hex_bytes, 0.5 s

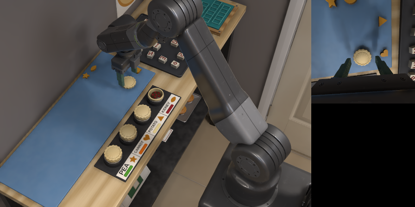R -100 1179 1030, 0 100 0, 55 0 83, 66. Base. Camera 1226, 0 79 61, 100 0 0

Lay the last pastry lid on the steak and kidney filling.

7FF7EE8BF8027FD771668800800800
